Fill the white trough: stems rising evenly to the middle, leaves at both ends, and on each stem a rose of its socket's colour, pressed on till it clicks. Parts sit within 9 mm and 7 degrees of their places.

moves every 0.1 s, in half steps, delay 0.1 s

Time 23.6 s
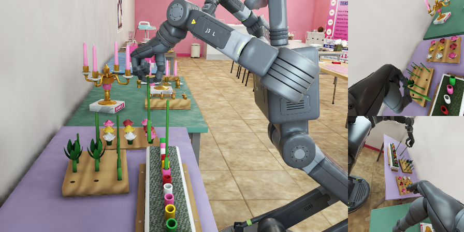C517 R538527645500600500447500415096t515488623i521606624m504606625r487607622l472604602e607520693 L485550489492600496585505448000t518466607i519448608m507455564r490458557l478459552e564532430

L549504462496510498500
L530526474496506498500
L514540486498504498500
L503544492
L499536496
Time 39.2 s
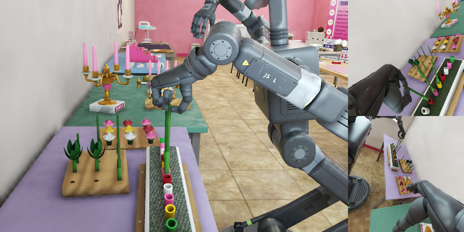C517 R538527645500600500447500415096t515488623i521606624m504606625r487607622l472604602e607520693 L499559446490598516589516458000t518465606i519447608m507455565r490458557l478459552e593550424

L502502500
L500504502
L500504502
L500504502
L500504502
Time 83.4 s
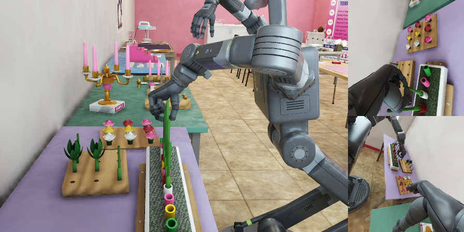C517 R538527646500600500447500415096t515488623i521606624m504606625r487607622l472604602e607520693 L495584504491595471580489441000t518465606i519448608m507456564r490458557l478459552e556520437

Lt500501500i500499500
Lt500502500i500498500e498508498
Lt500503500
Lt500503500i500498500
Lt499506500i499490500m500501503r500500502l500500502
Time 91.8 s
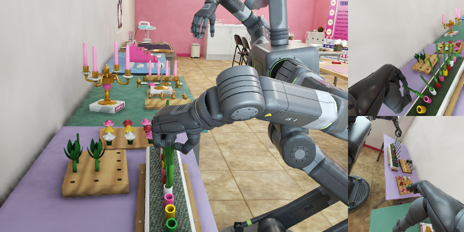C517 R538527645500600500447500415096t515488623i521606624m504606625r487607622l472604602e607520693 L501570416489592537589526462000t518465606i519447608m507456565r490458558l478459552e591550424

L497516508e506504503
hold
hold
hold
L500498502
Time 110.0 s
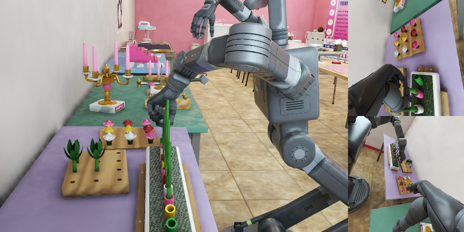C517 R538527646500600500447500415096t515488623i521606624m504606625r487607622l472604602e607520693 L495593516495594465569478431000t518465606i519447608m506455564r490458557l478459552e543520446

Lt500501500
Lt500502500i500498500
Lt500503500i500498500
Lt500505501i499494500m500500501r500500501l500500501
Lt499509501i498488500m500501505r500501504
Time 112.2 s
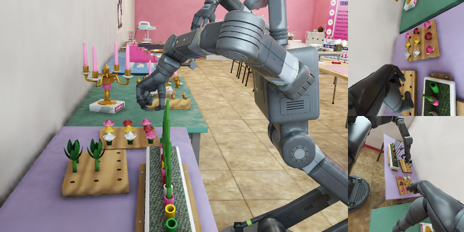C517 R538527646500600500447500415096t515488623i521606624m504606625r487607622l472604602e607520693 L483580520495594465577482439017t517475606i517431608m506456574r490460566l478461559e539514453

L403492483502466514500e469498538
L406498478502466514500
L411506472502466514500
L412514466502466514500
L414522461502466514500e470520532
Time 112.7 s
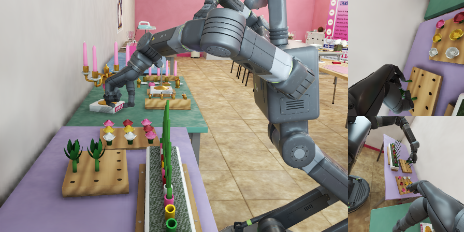C517 R538527646500600500447500415096t515488623i521606624m504606625r487607622l472604602e607520693 L457578516494594465594493466017t517475606i517431608m506456574r490460566l478461559e530514463

L415528457502466516500e469522534
L417536453502466516500
L424544450502470514500
L435550453503476510500
L453552460501482508500e476556513
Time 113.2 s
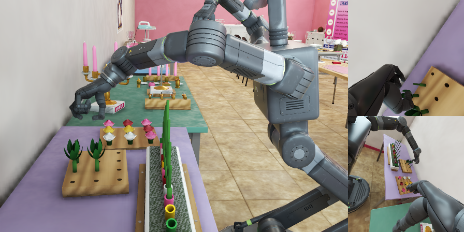C517 R538527646500600500447500415096t515488623i521606624m504606625r487607622l472604602e607520693 L434586505494594465600505496017t517475606i517431608m506456574r490460566l478461559e521522472

L475546475499490506500
L494538487499494504500
L501520496
hold
hold
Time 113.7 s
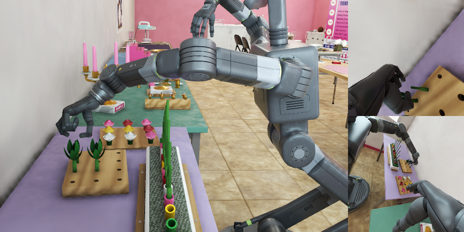C517 R538527646500600500447500415096t515488623i521606624m504606625r487607622l472604602e607520693 L427597499493593465599509505017t517475606i517431608m506456574r490460566l478461559e518531474

hold
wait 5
L502514500t500496500i500504500
L502530500t500495500i500505500
L502534500502500500500i501505500
L502526500i501505500
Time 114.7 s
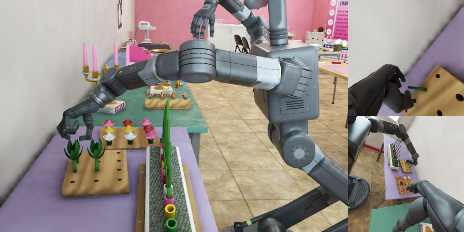C517 R538527646500600500447500415096t515488623i521606624m504606625r487607622l472604602e607520693 L427601500493593465599509505012t517472606i517434608m506456574r490460566l478461559e517533474

L504514499i501505500
Lt500498500i500505500
Lt500497500i500505500
Lt500496500i500505500
Lt501496500i501505500
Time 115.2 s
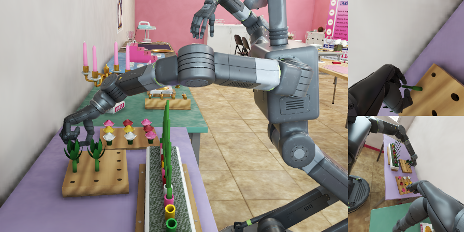C517 R538527646500600500447500415096t515488623i521606624m504606625r487607622l472604602e607520693 L428605500493594466599510505004t517468606i518442608m506456574r490460566l478461559e517535474

Lt501497500i501505500
Lt500497500i500505500
Lt500501499i500501499
Lt500498498i500503497m500500498r500500498l501500499
L500496498i501503497m500500497r500500497l501500497
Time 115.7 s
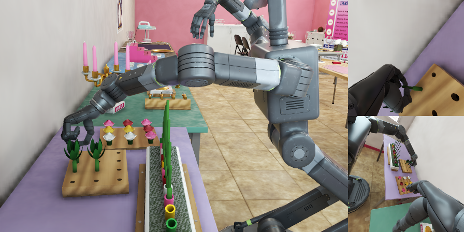C517 R538527646500600500447500415096t515488623i521606624m504606625r487607622l472604602e607520693 L428604500493594466599510505000t517466607i519446609m506456574r490460566l478461559e517535474

L500480498t501496498i501503498m500500497
L502458500m500500497r500500497l501500497
L502436498i500503499m500500497r500500497
L502420496502500500500m500500497l500500498e511460495
L506404489504500501500i500504499m500500497r500500497l500499498e518454486
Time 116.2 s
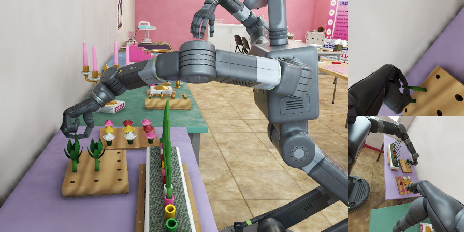C517 R538527646500600500447500415096t515488623i521606624m504606625r487607622l472604602e607520693 L427597500493594466599510505000t518465606i519447607m506456569r491460562l479461555e518532473

L508394483506500501500e523452481
L514394470506500499500m500500497r499499498l500499499
L520398458508500499500
L528410441508500501500
L536422428510500501500r500499499l500499499
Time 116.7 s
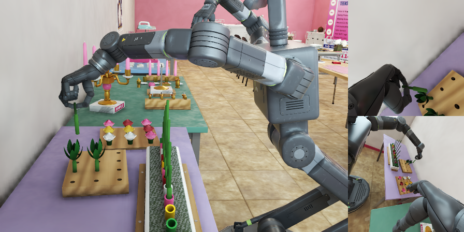C517 R538527646500600500447500415096t515488623i521606624m504606625r487607622l472604602e607520693 L430571494493595471599509506000t518465606i519447608m507456565r490459559l479460553e525520467

L543440417510500499500e557484435
L548454407510500499500
L553472404510500501500
L557484403510500501500
L561494401510500499500
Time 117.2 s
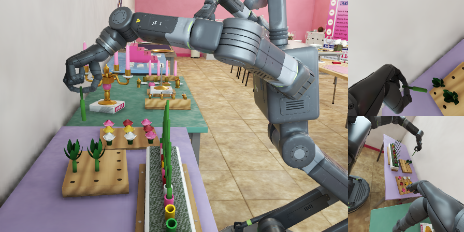C517 R538527646500600500447500415096t515488623i521606624m504606625r487607622l472604602e607520693 L441556473492597479599510506000t518465606i519447608m507456564r490458558l478459552e540518449

L561500405512500500500e572530439
L560508407512500500500e574536445
L564510408512500500500e577540449
L566514410510500499500
L566516412510500501500
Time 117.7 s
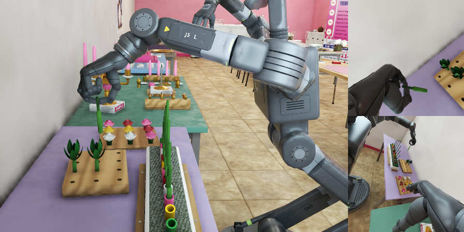C517 R538527645500600500447500415096t515488623i521606624m504606625r487607622l472604602e607520693 L458557448491599490599510507000t518465606i519447608m507456564r490458558l478459552e560528433

L566520412510500501500
L568522414510500499500
L571524416510500499500
L571526420510500499500
L573528421508500499500
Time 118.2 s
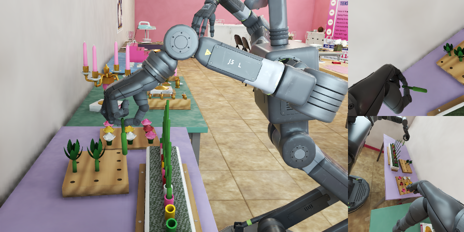C517 R538527645500600500447500415096t515488623i521606624m504606625r487607622l472604602e607520693 L476563425490600499599510508000t518465606i519447608m507456564r490458558l478459552e579542425

L573528423508500499500
L572530429506500501500
L568532438506500501500e544550504
L559532453e538546505
L546532470504500499500t500497499i501504497r500499499
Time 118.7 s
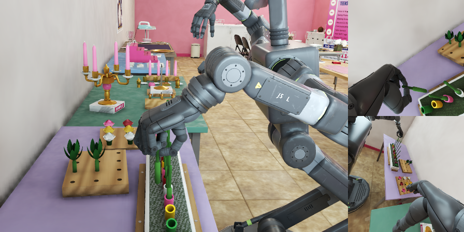C517 R538527645500600500447500415096t515488623i521606624m504606625r487607622l472604602e607520693 L496571405489599506599510509000t518465606i519447608m507456564r490458558l478459552e593555424

L528536489
L511538506
L500536514
L498530516
L499518510
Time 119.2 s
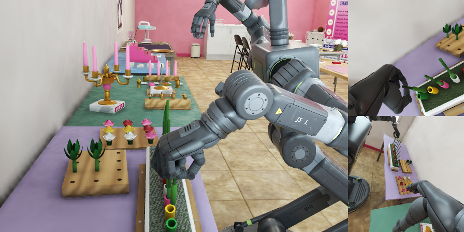C517 R538527645500600500447500415096t515488623i521606624m504606625r487607622l472604602e607520693 L503581403490599508599509509000t517465606i519448607m507456564r490457557l478459552e600561425

hold
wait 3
L498498502
L495496505
hold
hold
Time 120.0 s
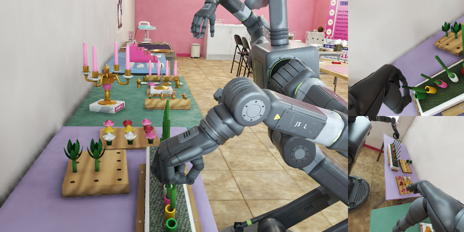C517 R538527645500600500447500415096t515488623i521606624m504606625r487607622l472604602e607520693 L502584404490599508599509509000t517465606i519448607m507456564r490457557l478459552e600562425

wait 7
L498500504
L495502505
L495502505
L495500505
L498502504
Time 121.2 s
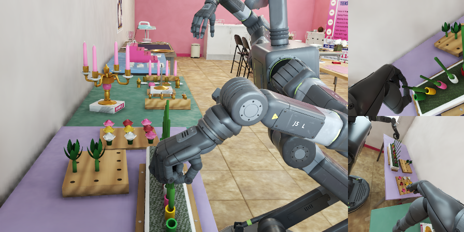C517 R538527645500600500447500415096t515488623i521606624m504606625r487607622l472604602e607520693 L502584405490599508599509509000t517465606i519448607m507456564r490457557l478459552e600561425

L498502504
L499504504
L499504504
L499506504
L498504504
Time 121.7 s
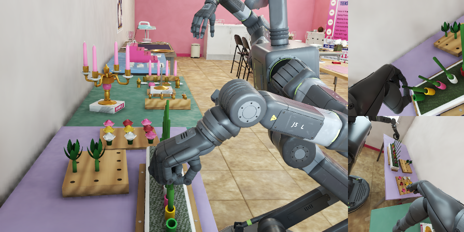C517 R538527645500600500447500415096t515488623i521606624m504606625r487607622l472604602e607520693 L501585406490599508599509509000t517465606i519448607m507456564r490457557l478459552e601562425

L497506506
L499508506
L499510504
L499508504502498500500
L499508504504498502500
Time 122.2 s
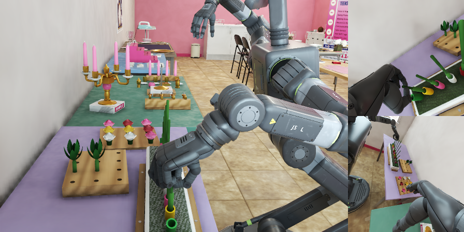C517 R538527645500600500447500415096t515488623i521606624m504606625r487607622l472604602e607520693 L501588407490599508599509509000t517465606i519448607m507456564r490457557l478459552e601562425

L499510504504500502500
L499510504
L499510504502500500500
L499510504
L499508506
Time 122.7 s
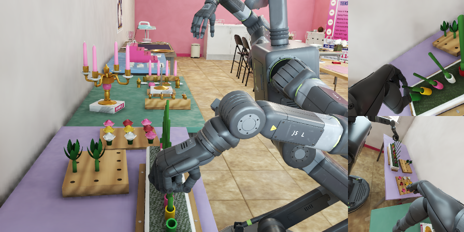C517 R538527645500600500447500415096t515488623i521606624m504606625r487607622l472604602e607520693 L501591407489599511599510510000t517465606i519448607m507456564r490457557l478459552e602563426

L499508506
L499508506e500510502
hold
hold
hold
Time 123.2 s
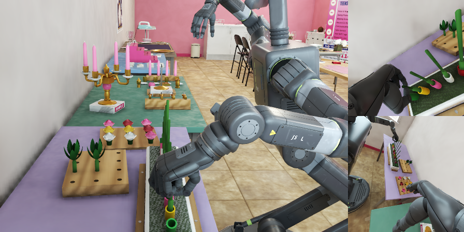C517 R538526645500600500447500415096t515488623i521606624m504606625r487607622l472604602e607520693 L501593409489599511599510510000t517465606i519448607m507456564r490457557l478459552e603564426

hold
Li501503499
Lt500499499i500501499
Lt500501500i499500500
Li500499500
Lt500502500i500499500
Lt500503500i500498500
Lt500505501i499496499
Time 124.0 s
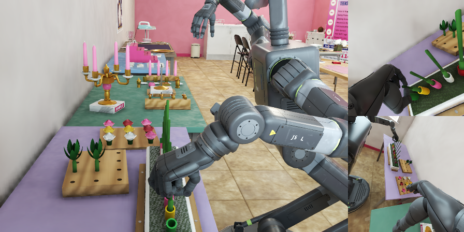C517 R538527645500600500447500415096t515488623i521606624m504606625r487607622l472604602e607520693 L501593409489599511599510510001t517467606i519446608m507456564r490457557l478459552e603564426

Lt500507502i499490500m500501504r500500503l500500502
Lt500503500i499491500m500500506r500500504l500500503
Lt500500499m500500506r500500504l500502505
Lt500498499m500500505r500503504l500501503
Lm500500504r500502504
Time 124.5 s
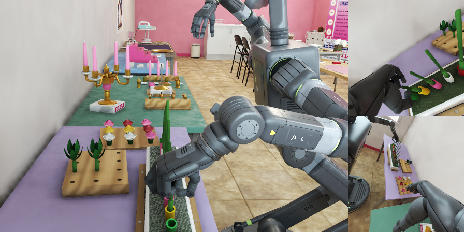C517 R538527645500600500447500415096t515488623i521606624m504606625r487607622l472604602e607520693 L501593409489599511599510510011t517472607i518436608m507456570r490458561l478459555e603564426

Ll500500502
L500496500r500500502
hold
L498490498r500500501
L499478492l501501501
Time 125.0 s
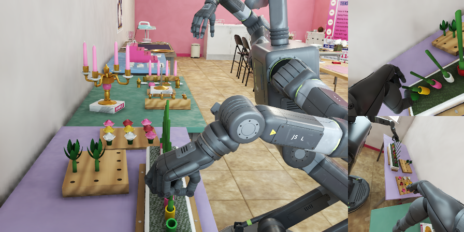C517 R538527645500600500447500415096t515488623i521606624m504606625r487607622l472604602e607520693 L501593408489599511599510510010t517471606i518435608m507456574r490460565l478460558e603564426

L500466486
L500458484
L500458484
L500464486
L499476492
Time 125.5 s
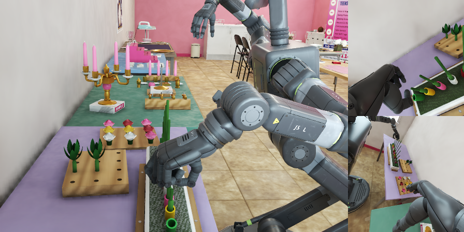C517 R538527645500600500447500415096t515488623i521606624m504606625r487607622l472604602e607520693 L502584405489599511599510510010t517471606i518435608m507456574r490460566l479461559e600562425

hold
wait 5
L500500500
hold
hold
hold
